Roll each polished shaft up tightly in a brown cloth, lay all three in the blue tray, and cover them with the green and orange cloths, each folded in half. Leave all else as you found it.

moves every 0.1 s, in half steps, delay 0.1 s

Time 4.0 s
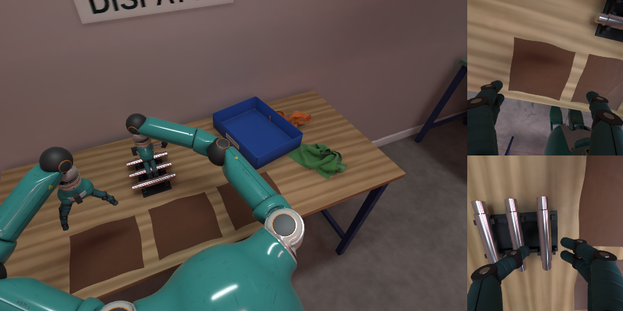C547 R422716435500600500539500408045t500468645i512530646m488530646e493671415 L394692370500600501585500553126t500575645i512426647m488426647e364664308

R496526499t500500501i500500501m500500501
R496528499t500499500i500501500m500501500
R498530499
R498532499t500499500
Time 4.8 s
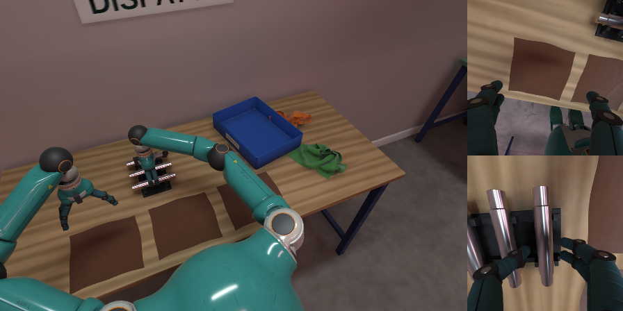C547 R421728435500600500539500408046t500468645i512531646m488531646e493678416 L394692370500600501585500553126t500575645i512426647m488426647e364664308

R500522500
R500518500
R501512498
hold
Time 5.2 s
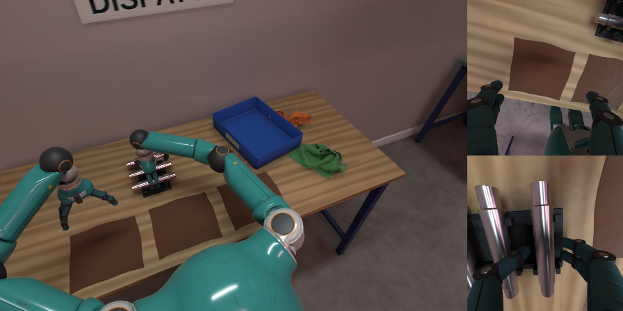C547 R421733435500600500539500408046t500468646i512531646m488531646e494681416 L394692370500600501585500553126t500575645i512426647m488426647e364664308

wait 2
Rt500505500i500495500m500495500
hold
Rt500505500
Rt500505500i500495500m500495500
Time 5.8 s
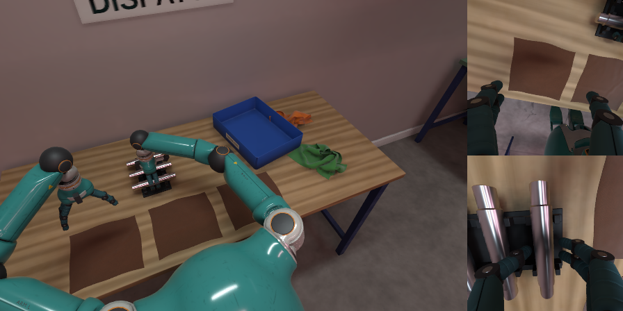C547 R422733435500600500539500408039t500471646i512528646m488528646e494681416 L394692370500600501585500553126t500575645i512426647m488426647e364664308

Rt500505500i500496500m500496500
Rt500505500i500496500m500496500
Rt500501500i500496500m500496500
Rt500499500i500496500m500496500
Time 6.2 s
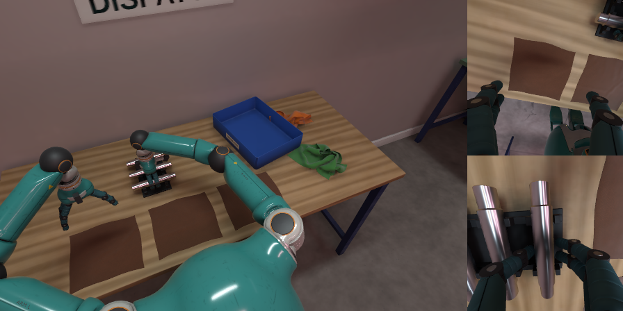C547 R422733435500600500539500408030t500476646i512523646m488523646e494681416 L394692370500600501585500553126t500575645i512426647m488426647e364664308

Rt500501500i500501500m500500501
Rt500513496i500493498m500493498
Rt500525490i500485494m500485494
Rt500530485i500478491m500477490
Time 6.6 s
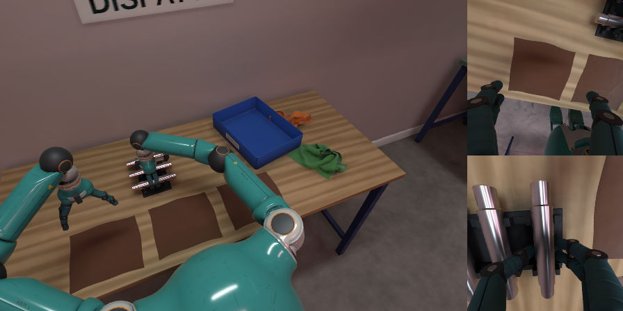C547 R422733435500600500539500408026t500479645i512521646m488521647e494681416 L394692370500600501585500553126t500575645i512426647m488426647e364664308

Rt500527487i500478491
Rt500527487i500477491m500477491
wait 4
R498496499
hold
hold
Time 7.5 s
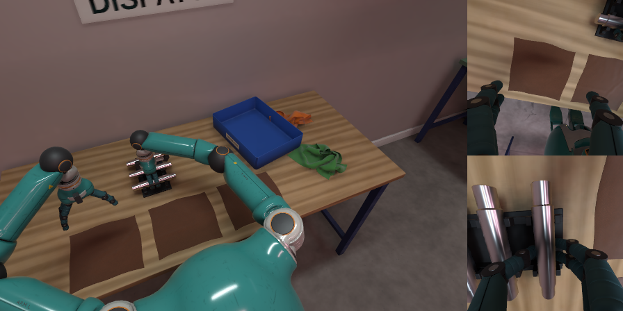C547 R422733435500600500539500408023t500480645i512520646m488521646e493681416 L394692370500600501585500553126t500575645i512426647m488426647e364664308

R501484498
R501472498
R500464500
R498464499
R498460499e497474495
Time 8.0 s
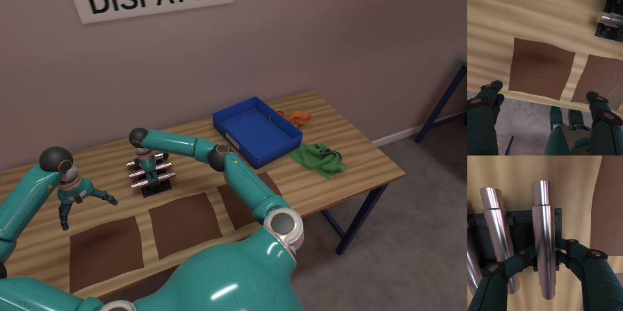C547 R422729435500600500539500408023t500480645i512521646m488521646e493678416 L394692370500600501585500553126t500575645i512426647m488426647e364664308

R503460497e501474498
R509466489e509482505
R517472478e521488513
R524474470e529490518
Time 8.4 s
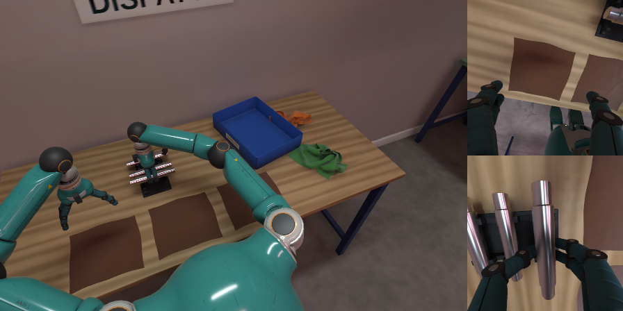C547 R423722433500600500539500408023t500480645i512521646m488521646e496674417 L394692370500600500585500553126t500575645i512426647m488426647e364664308

R528478466e534494519
R526488464e531498516
R526494464e529500515
R529496464e528500514
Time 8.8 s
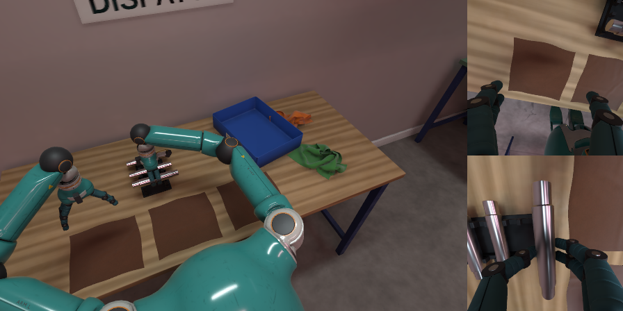C547 R427720427500600501539501408023t500480645i512521646m488521646e501674420 L394692370500600501585500553126t500575645i512426647m488426647e364664308

R530496465e528502514
R532496464e526502513
R532500461e525504511
R532498461e530500511
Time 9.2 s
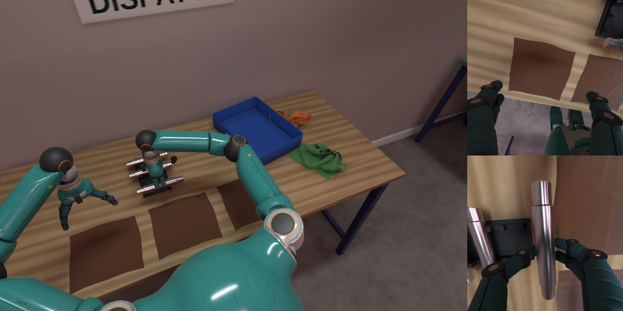C547 R434720419500600501539501408023t500480645i512521646m488521646e507675423 L394692370500600500585500553126t500575645i512426647m488426647e364664308

R534500461e526502510
R534500461498500499500e526502510
R533500462e525502508
R533502462e525504508
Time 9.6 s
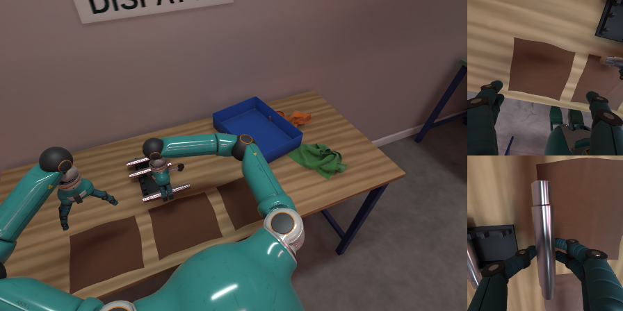C547 R442721410500600501539501408023t500480645i512521646m488521646e514676426 L394692370500600500585500553126t500575645i512426647m488426647e364664308

R532500461e519504506
R532502461e519502506
R530502463e517500505
R528504466e513502503
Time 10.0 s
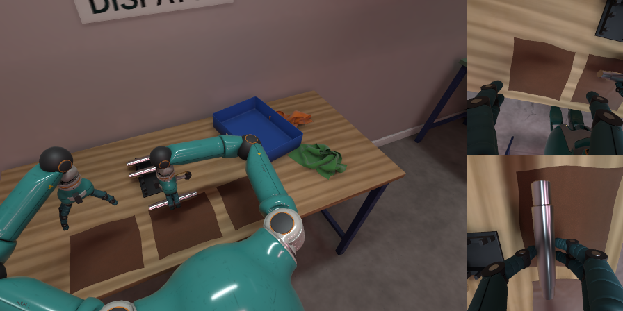C547 R449723402500600501539501408023t500480645i512521646m488521646e518677427 L394692370500600501585500553126t500575645i512426647m488426647e364664308

R526504467e509502502
R525504466e510502504
R523506465e510500504
R523510465
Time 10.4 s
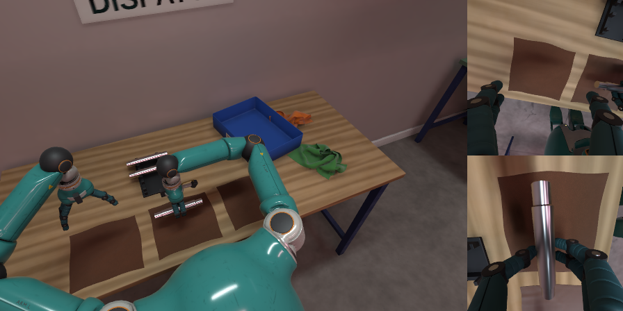C547 R454725395500600501539501408023t500480645i512521646m488521646e520678428 L394692370500600500585500553126t500575645i512426647m488426647e364664308

R525512466
R518514473
R512516481497500500500
R506518490
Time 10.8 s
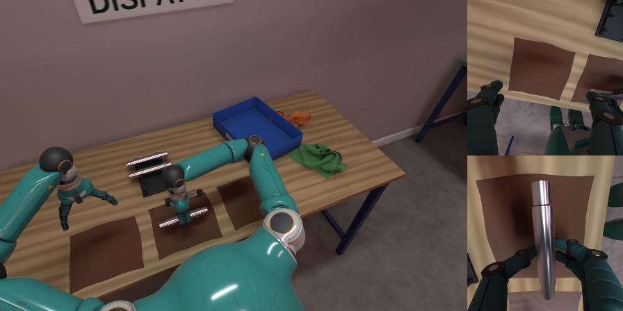C547 R459729388500600500539500408023t500480645i512521646m488521646e521680428 L394692370500600501585500553126t500575645i512426647m488426647e364664308

R504518495
R501520498
R501518498
R500508500
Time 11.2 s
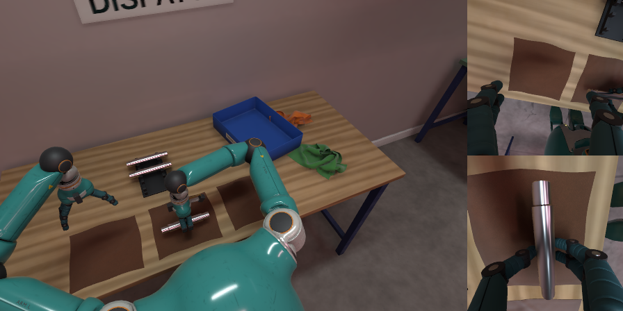C547 R459735387500600500539500408023t500480645i512521646m488521646e522684428 L394692370500600501585500553126t500575645i512426647m488426647e364664308

hold
hold
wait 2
R500496500
R500500500
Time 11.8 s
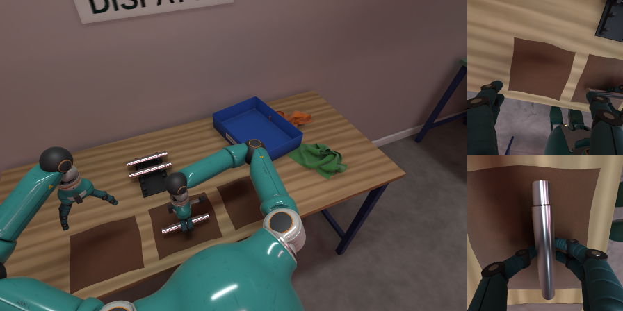C547 R459736387500600500539500408023t500480645i512521646m488521646e522684428 L394692370500600501585500553126t500575645i512426647m488426647e364664308

R500502500
R500502500
R500502503
R500504503
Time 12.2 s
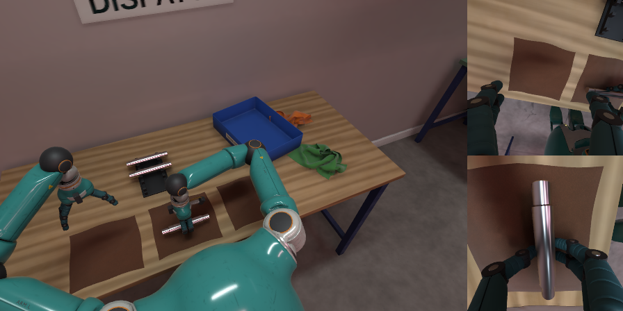C547 R459737388500600500539500408023t500480645i512521646m488521646e522685428 L394692370500600501585500553126t500575645i512426647m488426647e364664308

R500504503
R500502500
R500502500
R500500500
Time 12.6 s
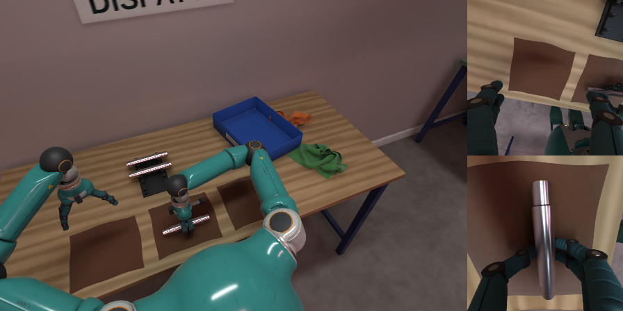C547 R459739388500600500539500408023t500480645i512521646m488521646e522686428 L394692370500600501585500553126t500575645i512426647m488426647e364664308

hold
R500496500
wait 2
R500500500t500514495i500488496m500488496
Rt500499500i500499500m500499500
Rt500498500i500501500m500501500
Rt500498500i500503500m500503500
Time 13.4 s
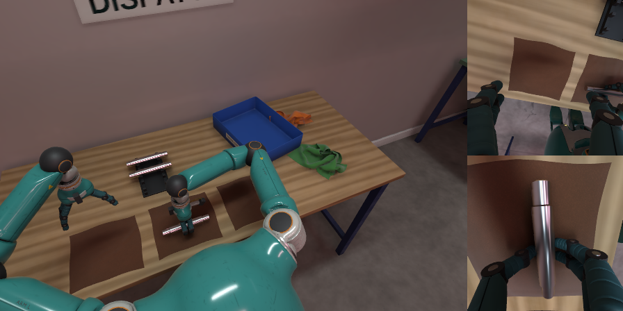C547 R459739388500600500539500408027t500477645i512521646m488521647e522686428 L394692370500600501585500553126t500575645i512426647m488426647e364664308

Rt500498500i500504500m500504500
Rt500493500i500508500m500507500
Rt500493500i500506500m500506500
Rt500494500
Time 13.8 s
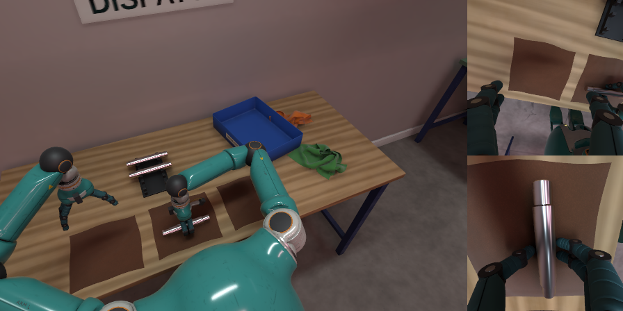C547 R459739388500600500539500408039t500472645i512528646m488527647e522686428 L394692370500600501585500553126t500575645i512426647m488426647e364664308

Ri500502500
Rm500501500
Rm500501500
R500498500
R500492500
R500480500
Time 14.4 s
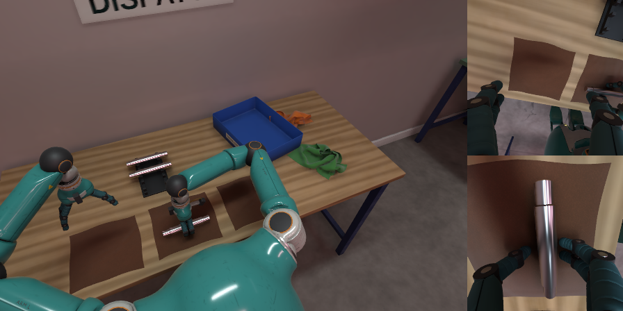C547 R459739388500600500539500408043t500469645i512530646m488530647e522686428 L394692370500600501585500553126t500575645i512426647m488426647e364664308

R500472500
R500466500
R504464498
R514462493
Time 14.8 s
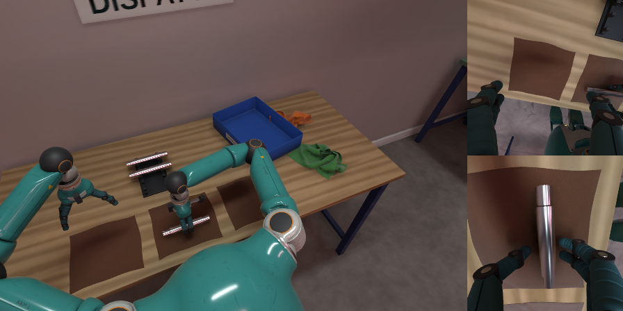C547 R459733388500600500539500408044t500469645i512530646m488530647e522682428 L394692370500600501585500553126t500575645i512426647m488426647e364664308

R523464489
R532470485
R539478483
R540484485
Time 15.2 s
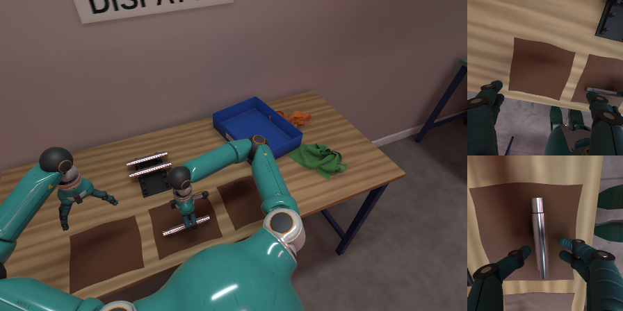C547 R465726385500600500539500408044t500469645i512530646m488530647e526678429 L394692370500600501585500553126t500575645i512426647m488426647e364664308

R539488486
R537492488e523486501
R535494488e523486501
R532496491
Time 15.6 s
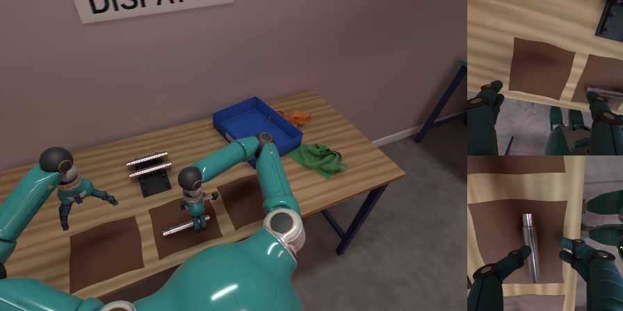C547 R472724383500600500539500408044t500469645i512530646m488530647e530676430 L394692370500600501585500553126t500575645i512426647m488426647e364664308

R524498494
hold
hold
R500500500
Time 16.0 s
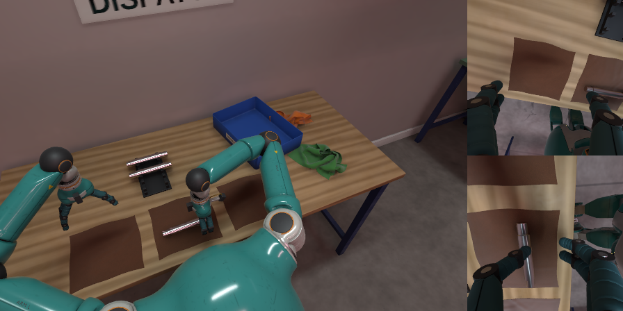C547 R477723381500600500539500408044t500469645i512530646m488530647e533675430 L394692370500600501585500553126t500575645i512426647m488426647e364664308

hold
hold
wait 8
R500502500t500504500i500496500m500495500 L510500501500496500500t500492500i500509500m500509500
R503502500 L520500504500490500500t500488500i500512500m500512500e503488503
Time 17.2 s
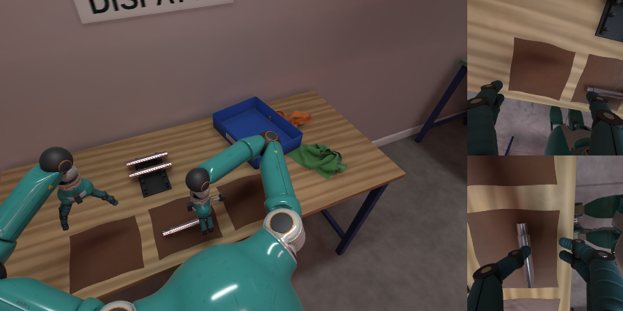C547 R477723381500600500539500408043t500469645i512530646m488530647e533675430 L394692370500600501585500553126t500575645i512426647m488426647e364664308

R504504501t500504500i500496500m500495500 L527500505500486500500t500489500i500511500m500511500e506476505
R504504501t500504500i500496500m500495500 L529500504500486500500t500491499i500511499m500511499e507474504
R504504501t500504500i500496500m500495500e503500500 L530504505500484500500t500493500i500511500m500511500e507474504
R504504501t500504500i500496500e504502501 L531504504500484500500t500494500i500511500m500511500e507472504
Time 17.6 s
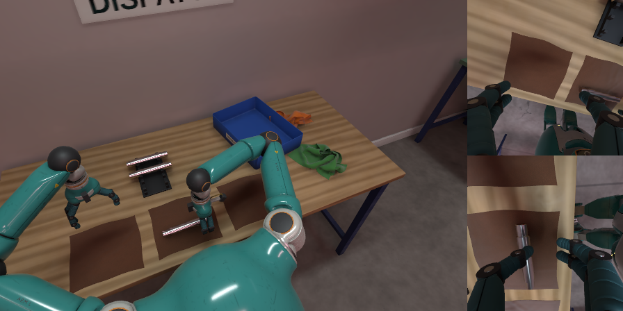C547 R478724382500600500539500408033t500474645i512525646m488524647e534675430 L400692371499600501579500561102t500561646i512442647m488442647e366658309

R506506500t500502500i500499500 L533506502500482500500t500494500i500512500m500512500e509478505
R504502501t500510497i500493498m500492498 L536500505501482498500t500493500i500512500m500512500e511480512
R506506500t500502500i500498500m500498500 L536508505498480499500t500492500i500512500m500512500e508490515
R504506501t500509498i500493499m500493498 L536508505500480500500t500492500i500512500m500512500
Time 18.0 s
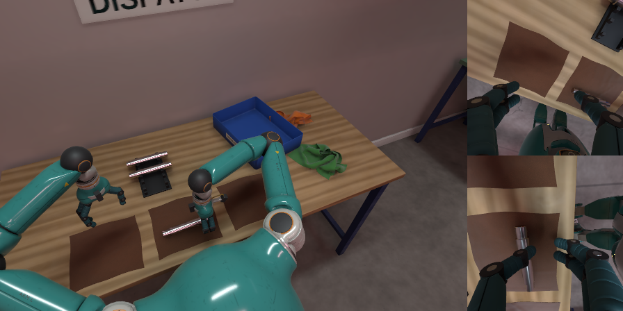C547 R479725382500600500539500408021t500481644i512520645m488518646e536676430 L407693372500600501570500572080t500553646i512456647m488456647e368654312

R504506501t500496502i500501501m500503501 L536512505500480500500t500491500i500512500m500512500
R504504501 L537510503500478500500t500491500i500512500m500512500
R504506501i500503501 L537512503500478500500t500491500i500512500m500512500
R504506501 L537512503500476500500t500490500i500512500m500512500
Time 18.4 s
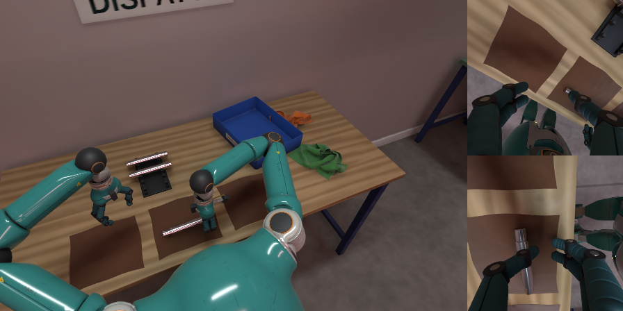C547 R480726382500600500539500408022t500480645i512519646m488519646e537677430 L415696373499600500557500582056t500543646i512469647m488469647e370654316

R504506501 L538516502500476500500t500488500i500505500m500505500
R503508500m500501500 L538518502500476500500t500488500i500505500m500505500
R503508500 L536518502501476498500t500487500
R500508500 L534520501501476498500t500496499i500504499m500504499
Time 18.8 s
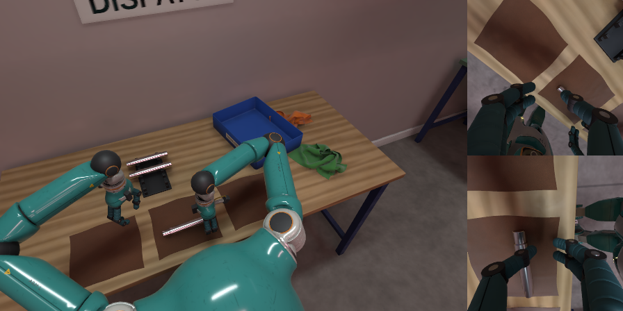C547 R481728382500600500539500408025t500478646i512520646m488520647e537678430 L423699373499600500542500591035t500530646i512478647m488478647e372654321

R500508500 L534522501498476499500t500487495i500512496m500512496
R500508500 L533522499498474499500t500497499i500502499m500502499
R500506500 L533522499500474500500t500489497i500506498m500506498
R500506500 L531524498500476500500t500502502i500494502m500494502
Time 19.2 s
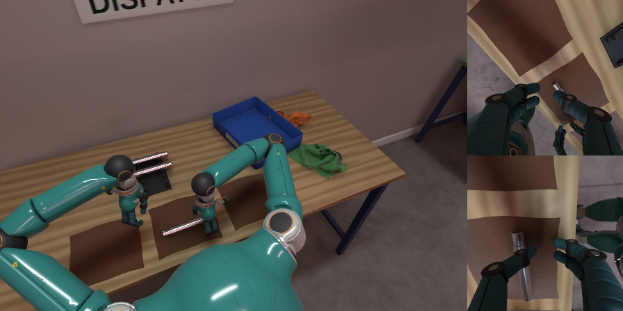C547 R481730382500600500539500408025t500478646i512520646m488520647e537679430 L431704373500600500524500597018t500520643i512485645m488485645e374654325

R500508500 L531526498500476500500t500499501i500500501m500500501
R500510500 L528528495500474500500t500504502i500495502m500495502
R500508500 L527526497500474500500
R500508500 L525528496500476500500t500502501
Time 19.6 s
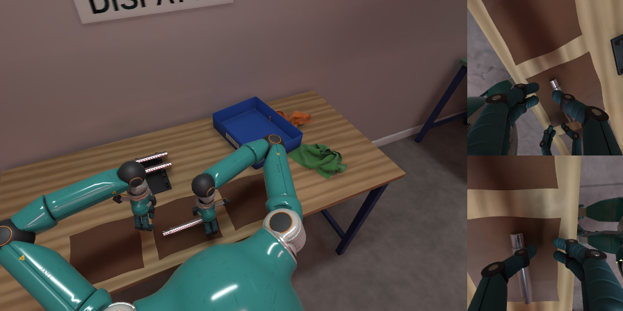C547 R481731382500600500539500408025t500478646i512520646m488520647e538680430 L437710373500600500505500600021t500520645i512482646m488482646e376655329

R500508500 L524528494500476500500
R500508500 L522528493500476500500
R500508500 L521528494500478500500
R500508500 L521528494500478500500
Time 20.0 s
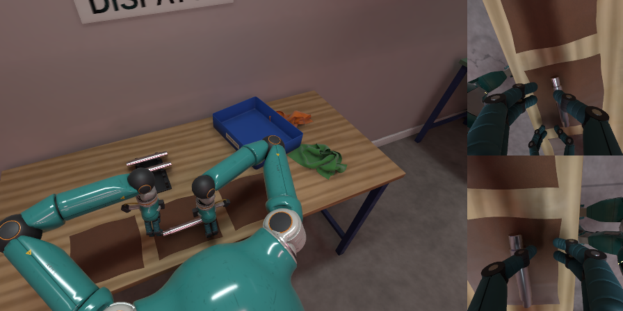C547 R481733382500600500539500408025t500478646i512520646m488520647e538681430 L442716371500600500487500599024t500522645i512480647m488480647e378656333

R500506500 L519528493500480500500
R500506500 L518530492500482500500
R500508500 L515534492501482498500
R500508500 L515540492500482500500
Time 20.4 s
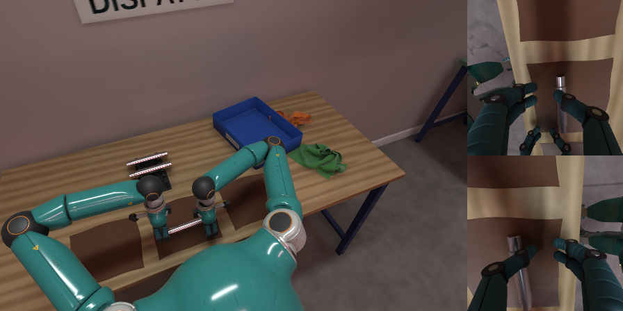C547 R481735382500600500539500408025t500478646i512520646m488520647e538682430 L446722370500600500472500596024t500522645i512480647m488480647e380658336

R500506500 L511542494500484500500
R501506498 L508540497500488500500
R501506498 L503536497500492500500
R500506500 L501532498
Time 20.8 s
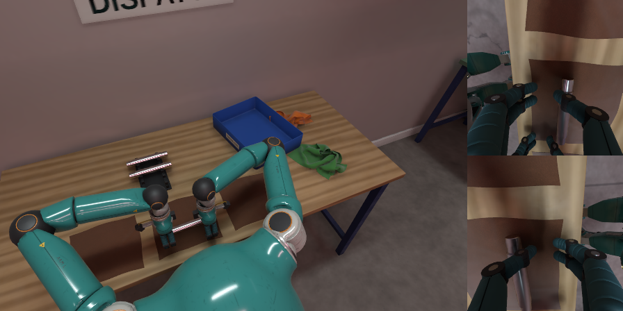C547 R481736382500600500539500408025t500478646i512520646m488520647e538683430 L448730369500600500463500593024t500522645i512480647m488480647e381662338

L500530500
R500504500 L500526500
L500514500
hold
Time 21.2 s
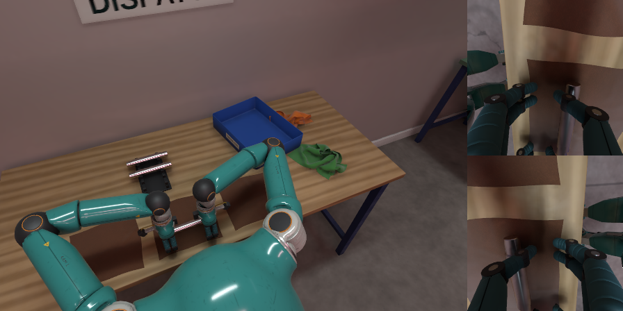C547 R481737382500600500539500408025t500478646i512520646m488520647e538684430 L449737368500600500461500592024t500522645i512480647m488480647e381666339

hold
L500500500
hold
R499500502
R499502502
hold
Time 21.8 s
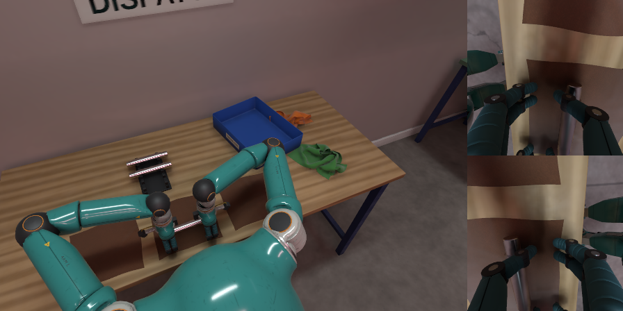C547 R481737382500600500539500408025t500478646i512520646m488520647e538684430 L449737368500600500461500592024t500522645i512480647m488480647e380666339

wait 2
L500502500
R500502500 L500504500
R500506500 L500506500
R501508498 L500508500
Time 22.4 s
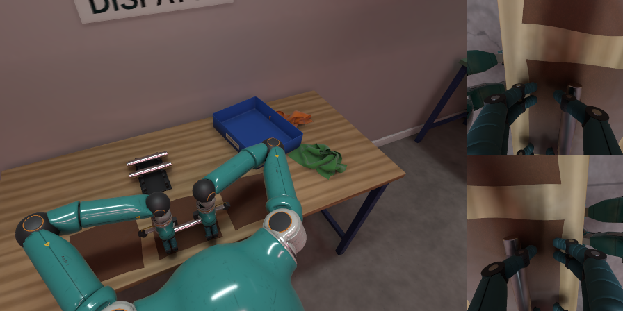C547 R481738382500600500539500408025t500478646i512520646m488520647e538684430 L449738368500600500461500592024t500522645i512480647m488480647e380666339

R501508498 L500508500
R500508500 L501508498
R500508500 L501508498
R501508498 L500508500
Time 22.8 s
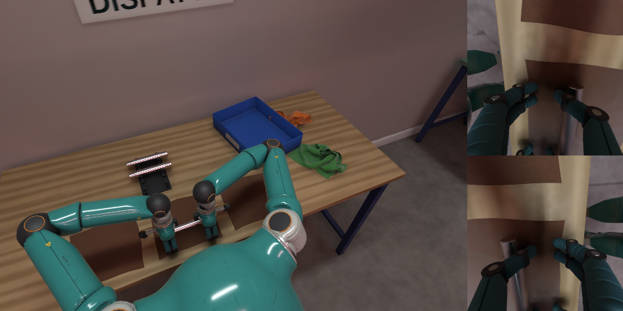C547 R481739382500600500539500408025t500478646i512520646m488520647e538685430 L449739368500600500461500592024t500522645i512480647m488480647e381667340

R501506498 L500506500
R500504500 L500504500
hold
hold
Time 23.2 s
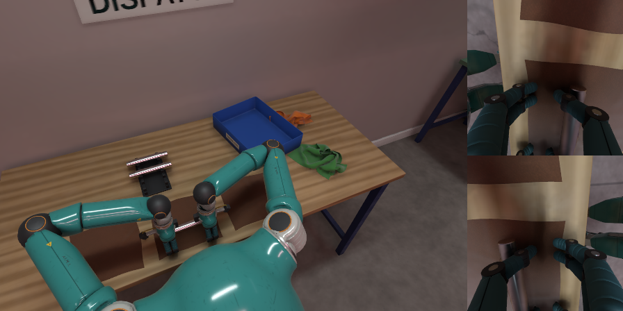C547 R481740382500600500539500408025t500478646i512520646m488521647e538686430 L449741368500600500461500592024t500522645i512480647m488480647e381668340

hold
R500504500 L500502500
L500504500
hold
hold
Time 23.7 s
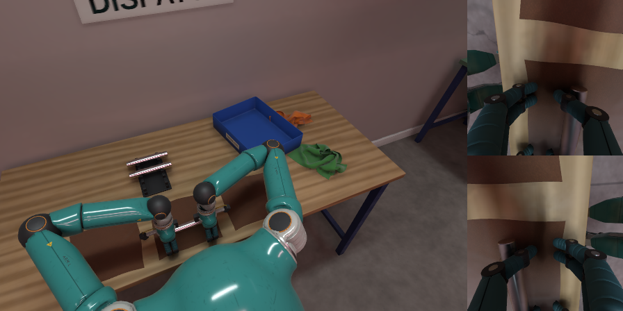C547 R481740382500600500539500408025t500479645i512520646m488521646e538686430 L449741368500600500461500592024t500522645i512480647m488480647e381668340

hold
Rt500505500i500496500m500495500 L499500502t500495500i500505500m500505500
R499504502
Ri500496500 Lt500495500i500505500m500505500
R499504502t500505500i500496500m500495500 L499502502t500495500i500505500m500505500
Rt500505500i500496500m500495500 Lt500495500i500505500m500505500
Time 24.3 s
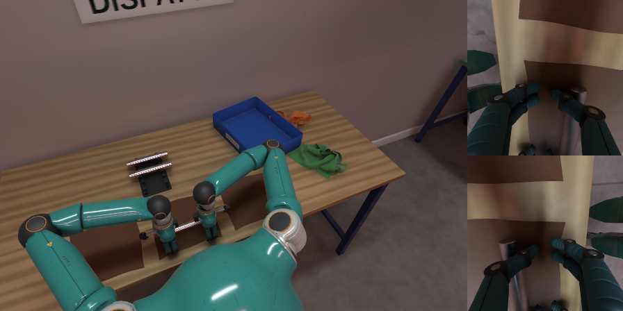C547 R481740382500600500539500408017t500482645i512516646m488516646e538686430 L449741368500600500461500592014t500516645i512485647m488485647e380669340

R499504502t500505500i500496500 L499500504t500495500i500505500m500505500
Rt500505500i500496500m500495500 Lt500495500i500505500m500505500
R502504501t500505500i500496500m500495500 L499502502t500495500i500505500m500505500
R502504501t500505500i500496500 L499502502t500495500i500505500m500505500
